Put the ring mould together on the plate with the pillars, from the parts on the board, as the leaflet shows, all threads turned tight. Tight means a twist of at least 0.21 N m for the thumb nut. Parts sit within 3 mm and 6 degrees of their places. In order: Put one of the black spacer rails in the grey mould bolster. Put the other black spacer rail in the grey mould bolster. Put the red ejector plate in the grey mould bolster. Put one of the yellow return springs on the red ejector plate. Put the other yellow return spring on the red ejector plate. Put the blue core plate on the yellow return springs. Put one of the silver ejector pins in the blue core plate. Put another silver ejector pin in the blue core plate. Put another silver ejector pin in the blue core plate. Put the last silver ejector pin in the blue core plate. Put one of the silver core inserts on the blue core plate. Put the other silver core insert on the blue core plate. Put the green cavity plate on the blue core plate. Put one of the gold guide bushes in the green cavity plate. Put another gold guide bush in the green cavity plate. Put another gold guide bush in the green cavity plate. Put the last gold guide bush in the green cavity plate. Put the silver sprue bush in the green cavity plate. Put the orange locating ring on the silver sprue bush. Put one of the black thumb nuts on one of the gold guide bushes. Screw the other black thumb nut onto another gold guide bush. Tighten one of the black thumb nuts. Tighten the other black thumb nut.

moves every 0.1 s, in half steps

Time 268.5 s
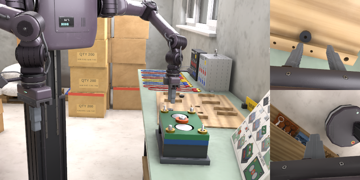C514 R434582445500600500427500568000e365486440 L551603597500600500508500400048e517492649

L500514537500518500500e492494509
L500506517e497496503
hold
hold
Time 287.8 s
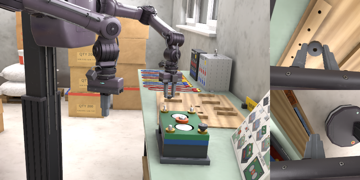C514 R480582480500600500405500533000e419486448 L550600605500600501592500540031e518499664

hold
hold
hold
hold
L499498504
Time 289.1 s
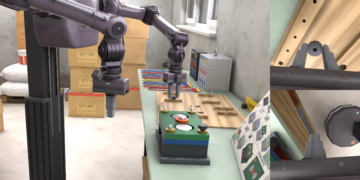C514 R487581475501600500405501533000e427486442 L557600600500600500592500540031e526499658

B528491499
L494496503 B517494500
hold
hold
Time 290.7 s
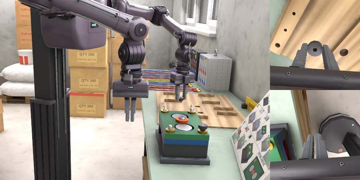C514 R501582471500600500400500501005e442484438 L562597589500600500590500543031e534499650

R555496509500418500536e567482518 L467464437500490500500
R555496509499418499500e564484521 L465464432500488500500e522484446
R554498511499420499500e562486522 L467464428500490500500e526466436
R555498509500420500500 L467466428500490500500e523460430
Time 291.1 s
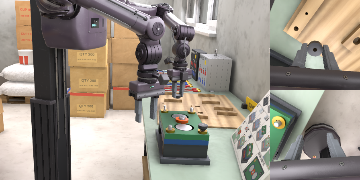C514 R515582473500600500423500436048e455481442 L554589572500600500586499550031e539495640

R558496509500418500500 L468468430500490500500
R558498509499418499500e536494515 L467470431499488501500e513466432
R557498511500418497500e557488533 L465470430499488501500e508456426
R555496512500418500500 L465470430500490500500e505456421
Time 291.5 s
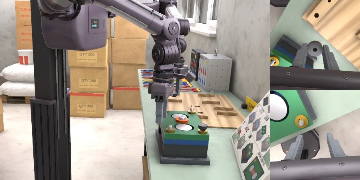C514 R528582474500600500474500403048e467478448 L547583557500600500582500558031e541487625

R558494509500418500500 L465474430500490500500e501464425
R555500509500420500500e551504539 L465478430499488499500e498480428
R557498511499420499500e548510536 L468480430499488499500e492490431
R555498512499418499500 L471488435500490500500e489482431
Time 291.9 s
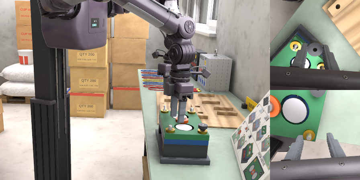C514 R540581476500600500527500404048e478477456 L541578543501600500577499564031e541481609

R557496511500418500500e549508545 L473496445499492501500e487488436
R557496511500420500500e547512546 L477504455497492500500e488506449
R555498512500420500500e546516550 L483518469
R555498512499420499500e543520550 L490524482500498500500
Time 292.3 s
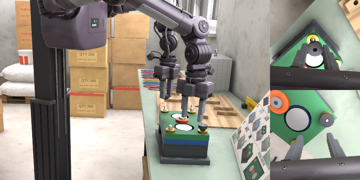C514 R553581478500600500578500437048e487478466 L536579531500600500573500568031e539481598

R547496509499432499500e537520548 L497522494
R534496508500448500500e530518541 L497516500
R516498504500472500500 L497508503
R503498503
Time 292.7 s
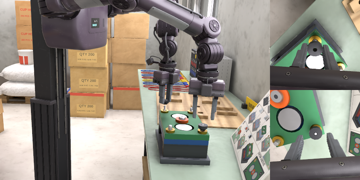C514 R563581479500600500598500479048e493481473 L535583529500600500573500569031e538483596

hold
hold
hold
hold
hold
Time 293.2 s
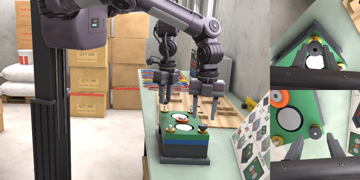C514 R563581479500600500598500479048e493481473 L535583529500600500573500569031e538483596

L499498501
L500502500
L499506501
L497508503
L499508501
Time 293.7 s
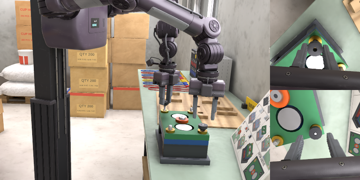C514 R563581479500600500598500479048e493481473 L535584529500600500573500569031e538484596

L500508503
L499508504
L497508503
L499508501
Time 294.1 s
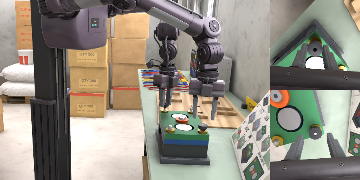C514 R563581479500600500598500479048e493481473 L535587529500600500573500569031e538485595

L499508501
L497508503
L497506503
hold
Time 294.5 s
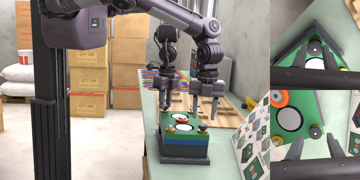C514 R563581479500600500598500479048e493481473 L536589529500600500573500569031e538487595

hold
R496518501
R499536501
R499536501
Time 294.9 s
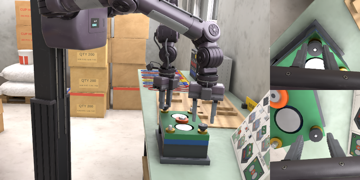C514 R562584479500600500598500479048e494484473 L536589529500600500573500569031e538487595

R499526501
R497514500
R496504501
hold
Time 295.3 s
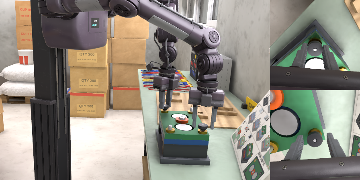C514 R563589479500600500598500479048e494486474 L536589529500600500573500569031e538487595

R496498501500498500472
hold
hold
hold
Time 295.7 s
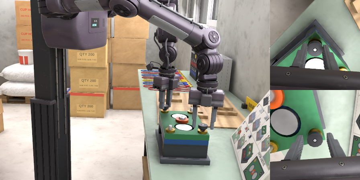C514 R563589479500600500598500480048e494486474 L536589529500600500573500569031e538487595

hold
hold
R497498503
hold
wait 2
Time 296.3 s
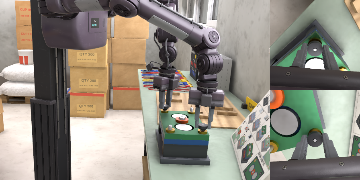C514 R563589479500600500598500480030e494486474 L536589529500600500573500569031e538487595

R497498503499550499504 L497498503500548500504
R497498503499598499500 L497498503500598500500e493474485
R497498503501614499500 L499498501500616500500
R496498501501616499504 L499498501500616500500e490468482
